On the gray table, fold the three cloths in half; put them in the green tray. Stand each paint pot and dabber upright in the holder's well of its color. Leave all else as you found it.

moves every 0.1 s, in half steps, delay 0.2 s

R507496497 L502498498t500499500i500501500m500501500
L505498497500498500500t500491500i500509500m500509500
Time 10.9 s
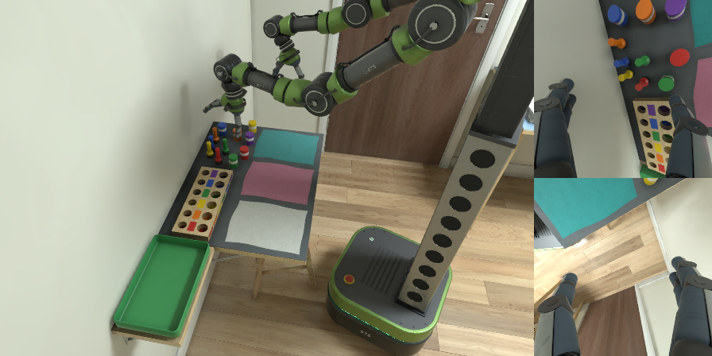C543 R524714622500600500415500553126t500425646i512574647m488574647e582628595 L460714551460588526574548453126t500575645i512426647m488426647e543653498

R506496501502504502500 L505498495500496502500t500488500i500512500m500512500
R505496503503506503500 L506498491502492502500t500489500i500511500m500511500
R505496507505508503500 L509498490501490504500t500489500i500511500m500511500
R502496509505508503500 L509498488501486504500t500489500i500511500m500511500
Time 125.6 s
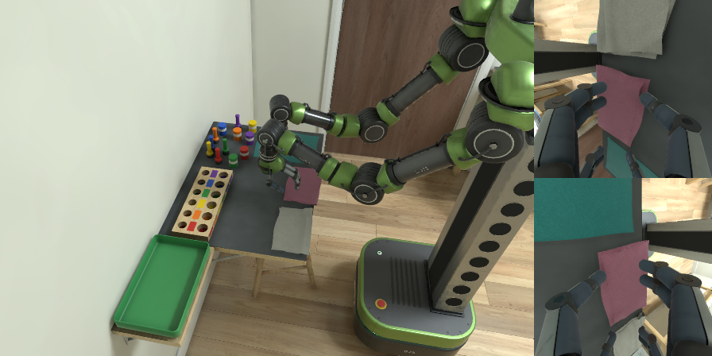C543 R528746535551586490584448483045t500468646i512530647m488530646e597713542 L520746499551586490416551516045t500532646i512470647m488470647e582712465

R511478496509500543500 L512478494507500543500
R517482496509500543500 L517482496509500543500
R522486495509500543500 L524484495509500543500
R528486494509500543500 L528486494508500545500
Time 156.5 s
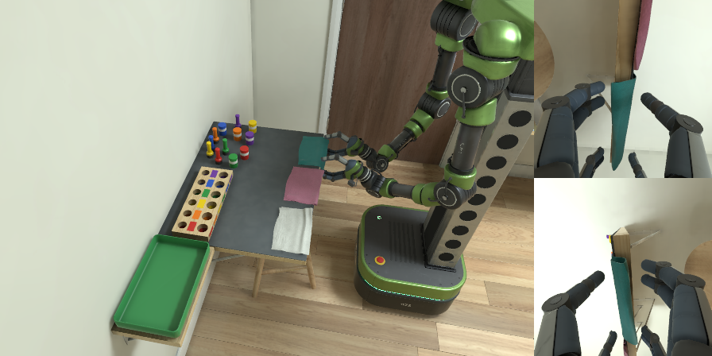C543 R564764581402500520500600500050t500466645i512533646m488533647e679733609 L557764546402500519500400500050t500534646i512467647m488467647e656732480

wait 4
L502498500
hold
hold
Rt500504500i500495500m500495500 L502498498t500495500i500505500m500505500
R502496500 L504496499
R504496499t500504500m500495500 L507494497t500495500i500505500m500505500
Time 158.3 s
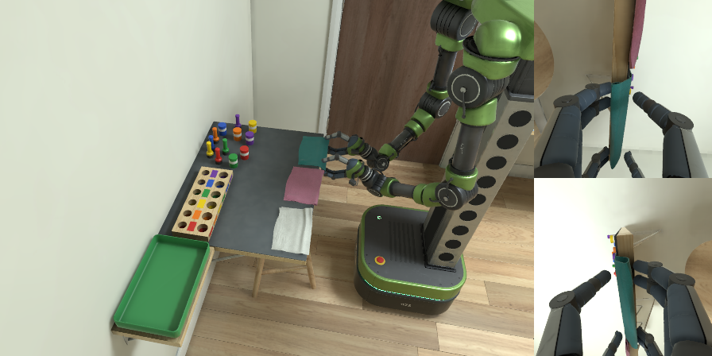C543 R565763581402500520500600500029t500475645i512522646m488521647e680732610 L559763546402500519500400500025t500522646i512480647m488479647e657732478

R504494499t500504500i500496500m500495500 L506494499t500495500i500506500m500505500
Rt500504500i500495500m500495500 L506494499t500495500i500506500m500505500
R504496499t500504500m500495500 L506494499t500495500i500506500m500505500
R504496499t500504500i500495500m500495500 L504494499t500495500i500506500m500505500
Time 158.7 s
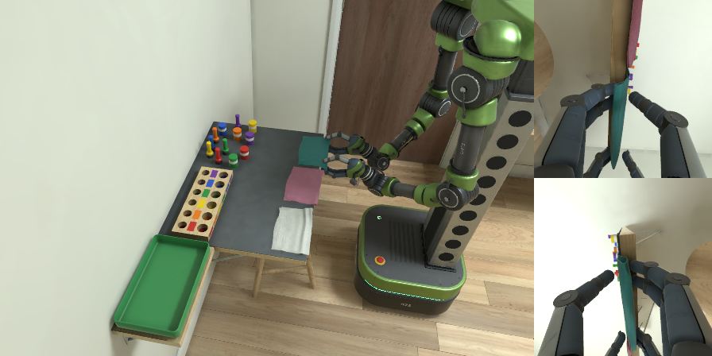C543 R566762581402500520500600500018t500480645i512517646m488515647e681732610 L560762545402500519500400500012t500515646i512488647m488485647e657732477

R502494498t500504500i500495500m500495500 Lt500495500i500506500m500505500
Rt500504500i500495500m500495500 L502496498t500495500i500506500m500505500
R500494500t500504500i500495500m500495500 L502496500t500495500i500506500m500506500
R502496500t500504500i500495500m500495500 Lt500495500i500506500m500506500
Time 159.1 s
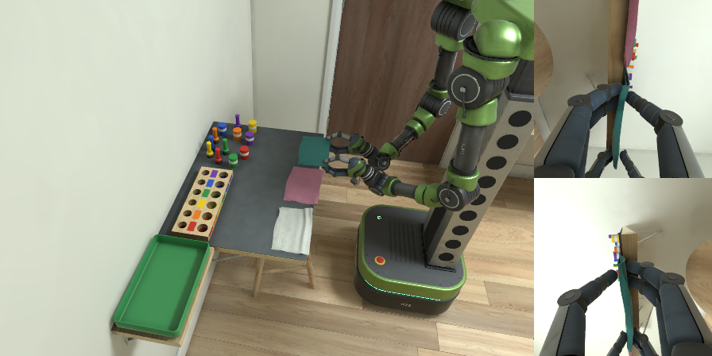C543 R566762581402500520500600500010t500484645i512512647m488510647e681732610 L560761545402500519500400500002t500510646i512493647m488490647e657731477

Rt500504500i500495500m500495500 Lt500494500i500505499m500506500
Rt500504500i500495500m500495500 Lt500493499m500506499
Rt500504501i500495500m500494500 Lt500491496i500509496m500506497
Rt500505500i500495500 Lt500480489i500518491m500515492
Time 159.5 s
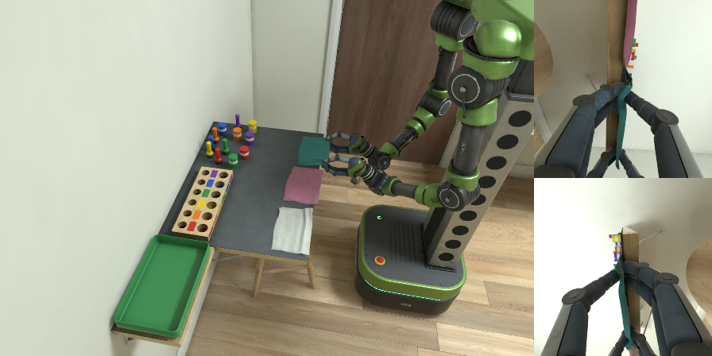C543 R566761581402500520500600500000t500489645i512507647m488505647e681732611 L560761545402500519500400500000t500508647i512495649m488494648e658731477

Rt500506500i500494500 L500498498t500470481i500526485m500523487
Rt500506497i500496498m500494497 Lt500468478i500528483m500525485
Rt500518491i500486493m500485492 Lt500469479m500525486
R500494500500500498500t500528483i500478487m500477486 L500494500498500498500
R500488500499500494500t500532480i500474485m500473484 L500488500499500494500
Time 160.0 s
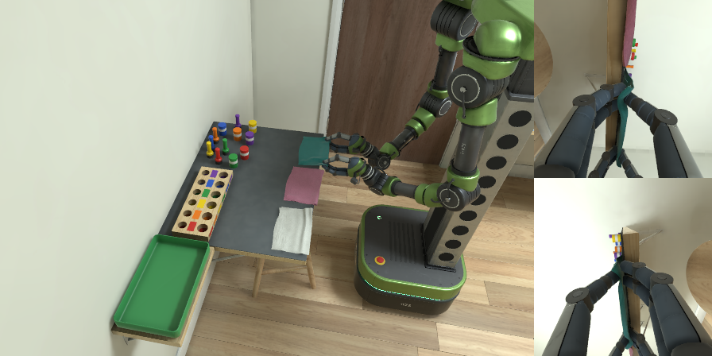C543 R566761581402500519500600500000t500489647i512504648m488504648e681732611 L560761545402500520500400500000t500506646i512495648m488495647e658731477

R500480502498500489500 L500480500498500489500i500528484
R500474502497500485500 L500472498497500485500
R498462502495500478500 L496462499497500479500
R498454502496500474500 L494454501496498474500
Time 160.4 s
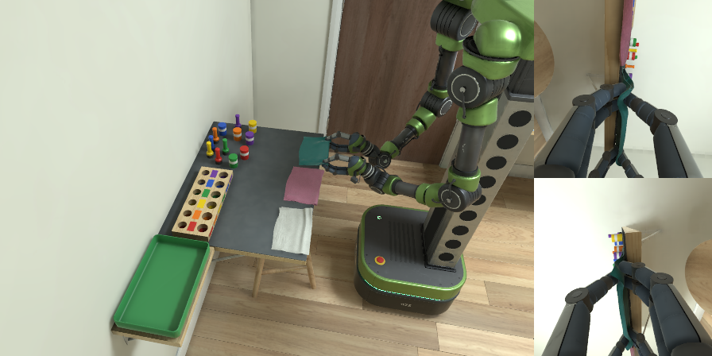C543 R566759581402504519504600500000t500491646i512503647m488502647e684731612 L560759546402504520496400501000t500505646i512496648m488496647e659731474

R493448503494500472500 L489448502495498470500
R491444504495500470500 L487444501493500470500
R487440503493500468500 L485440501493500468500
R485438505493500468500 L481436502493500468500
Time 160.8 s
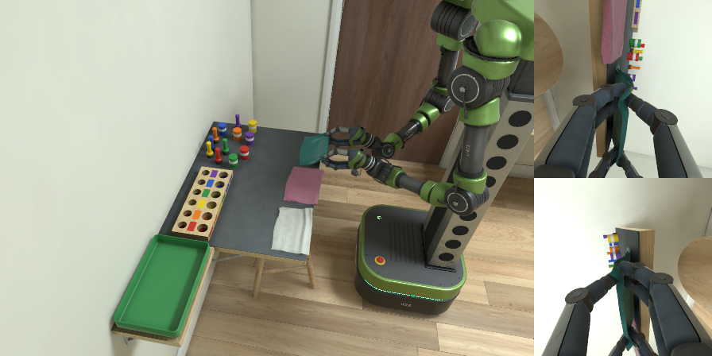C543 R565754581403516519516599497000t500491646i512503647m488502647e688730616 L559754546403516519484401503000t500505646i512496648m488496646e662729470

R478434505493500468500 L477434503493500468500
R472430508493500468500 L468432505493500468500
R463428508493500468500 L461430508495500468500
R455428510495500468500 L455428508495502468500
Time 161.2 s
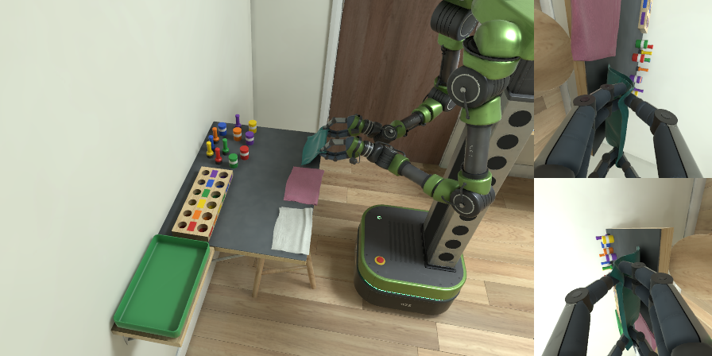C543 R563745582408534518533594493000t500491646i512503647m488502647e691729617 L556745546408534517466406506000t500505646i512496648m488496646e665728468

R450430511495500468500 L451428509495502468500
R446430510495498470500 L447430508495502470500
R444434512495498470500 L444432510494502472500
R442436511496498472500 L442438511494502474500
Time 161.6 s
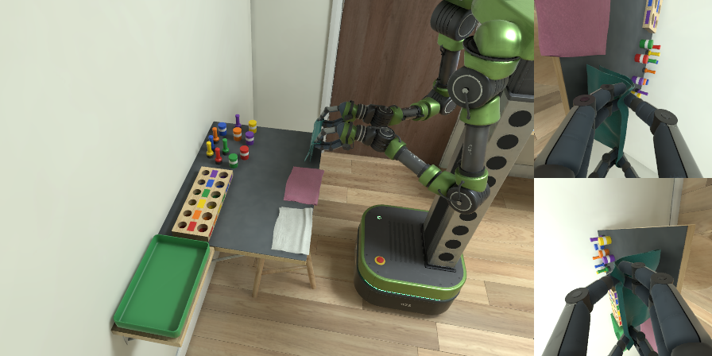C543 R556734583416551517550586490000t500491645i512503647m488502647e687731612 L549734548416551516449414509000t500505645i512496648m488496646e663730474

R444444512495498476500 L444446512493502476500
R448452511496498481500 L448454511494502480500
R459462509497500485500 L459464507496500483500
R470472507499500487500 L468472505497500487500
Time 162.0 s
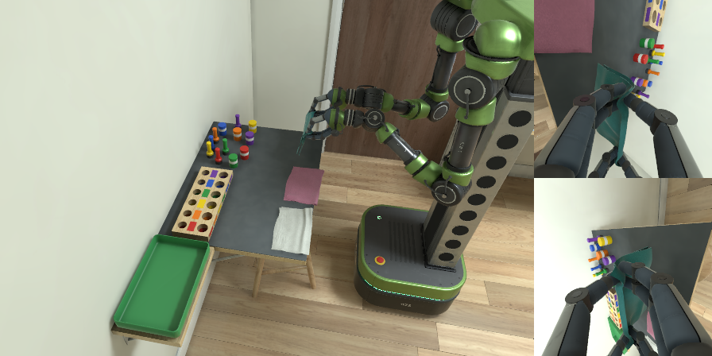C543 R547725584425564515563576487000t500491645i512503647m488502647e675733604 L540725550425564515437423512000t500505645i512496648m488496646e654733486

R482482506 L481482502
R491490504
L498494500
hold
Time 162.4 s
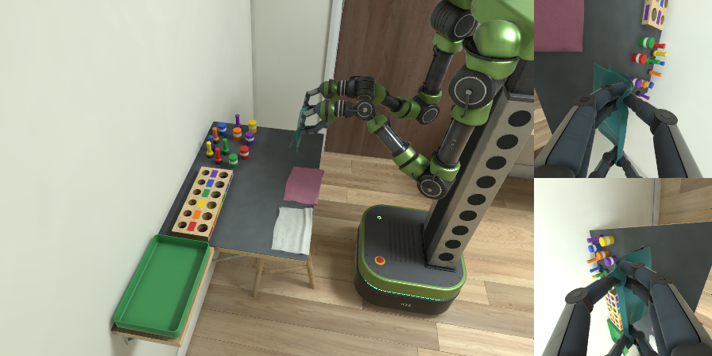C543 R541720586430570514569571487000t500491645i512503647m488502647e664734600 L534720551430571514431429514000t500505645i512496648m488496646e645734494

hold
hold
hold
hold
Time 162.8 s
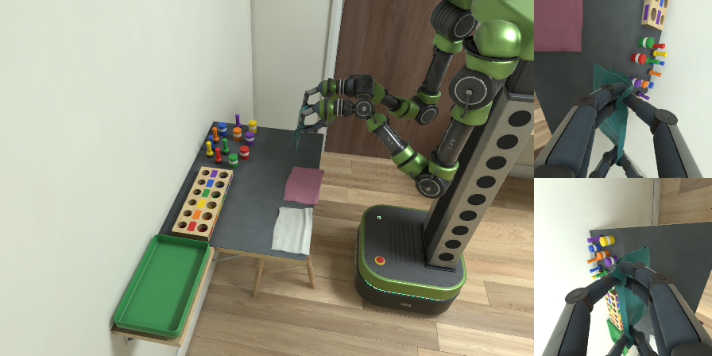C543 R540720586430571513569571487000t500491645i512503647m488502647e664733600 L534720551431571514431429514000t500505645i512496648m488496646e644734494

B500501500
B501505500
B503512500
B504518500
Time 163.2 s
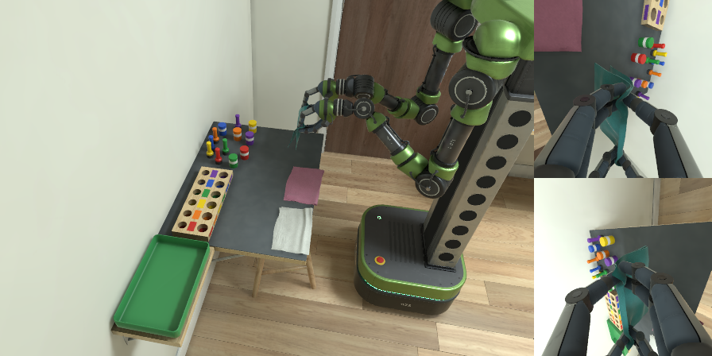C543 R540720586430571514569571487000t500491645i512503647m488502647e663733600 L534720551431571514431429514000t500505645i512496648m488496646e644734494

B505524500
R501498496 B506530500
B507536500
B508541500
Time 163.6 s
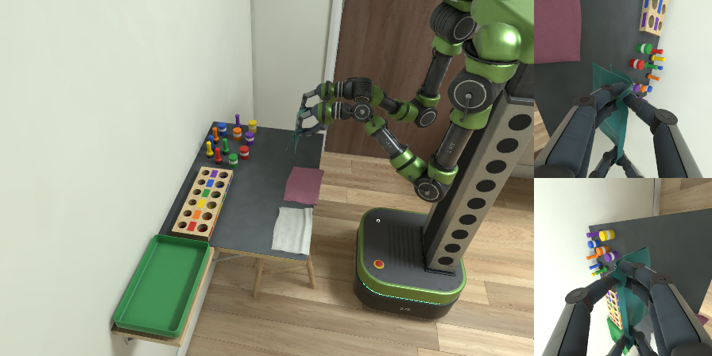C543 R537720579430571513569571487000t500491645i512503647m488502647e661733593 L531720545431571514431429514000t500505645i512496648m488496646e641734487

B510545500
B511550500
B511555500
B512559500
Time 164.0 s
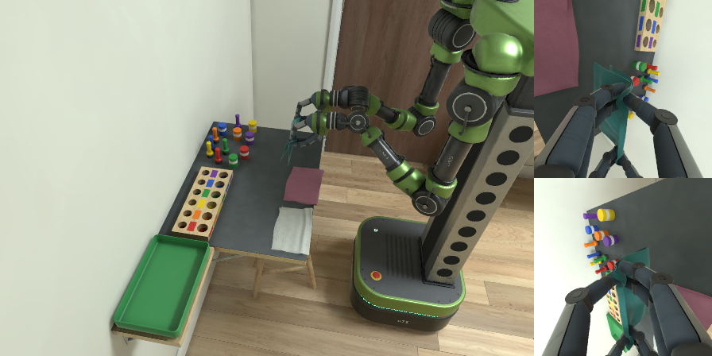C543 R530720561430571513569571487000t500491645i512503647m488502647e652733572 L523719526431571514431429514000t500505645i512496648m488496646e632734466

B513562500
B513565500
B514568500
B515570500
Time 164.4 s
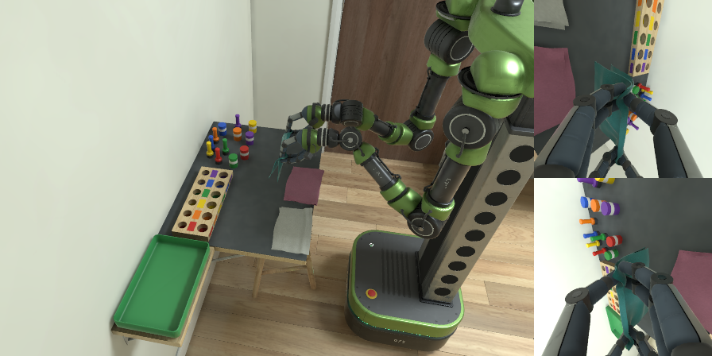C543 R521720540430571514569571487000t500491645i512503647m488502647e644733554 L514719505431571514431429514000t500505645i512496648m488496646e625734448

B515571500
B515572500
B515573500
B515573500
